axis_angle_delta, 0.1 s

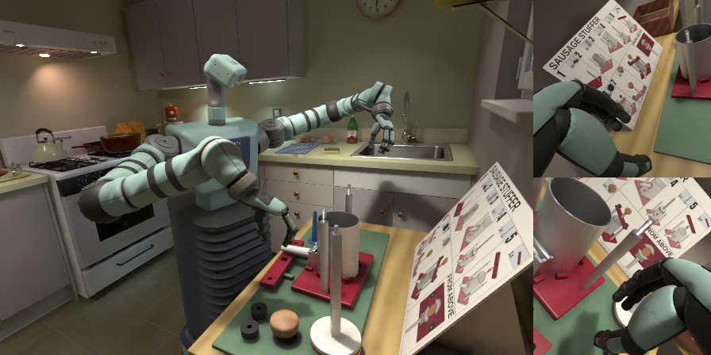R 568 -199 161, -4 7 -100, 87 49 0, 35, tips 13 16 105, 18 63 106, 3 63 105. L 509 300 262, -15 -31 -94, -91 42 0, 39, tips 13 -13 104, 18 -65 106, 4 -65 105. Base. Camera 976 -551 448, -74 61 -28, 65 76 -6

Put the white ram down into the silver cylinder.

right position: 1.2 -1.4 0.9; rotation: 0.59 0.27 -0.76 13.1; gripper: 3.5; thumb: 0.0 -0.1 0.0; index: 0.0 0.0 0.0
left position: 0.0 0.0 0.0; gripper: 4.0; thumb: 0.0 0.0 0.0; index: 0.0 -0.1 0.0; middle: 0.0 -0.1 0.0
base: 0.0 0.0 0.0
